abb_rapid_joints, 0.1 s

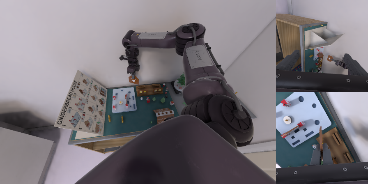R joints 105 46 -118 75 -76 14 -96, 561 -352 214, 1 0 -100, 55 -84 1, 4. L joints 105 146 -86 122 -72 48 138, 263 439 365, 66 -56 -50, 45 -23 86, 110. Torso joints 860. Base. Head -38 52. Camera 113 -46 714, 48 -38 -79, -61 -79 0
T_ROB_R: MoveAbsJ [104.8,46.4,-117.9,74.5,-75.7,13.9,-95.6], vmax, fine, tool0;
T_ROB_R: g_MoveTo 4.0;
T_ROB_L: MoveAbsJ [105.1,145.9,-86.5,122.2,-72.0,47.5,137.6], vmax, fine, tool0;
T_ROB_L: g_MoveTo 110.0;
Set_torso [860.3];
Set_base [0.0,0.0,0.0];
Set_head [-37.9,52.0];

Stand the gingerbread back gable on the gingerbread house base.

T_ROB_R: MoveAbsJ [108.4,42.0,-119.9,78.8,-75.5,16.5,-73.0], vmax, fine, tool0;
T_ROB_R: g_MoveTo 0.0;
T_ROB_L: MoveAbsJ [105.1,145.9,-86.5,122.2,-72.0,47.6,137.6], vmax, fine, tool0;
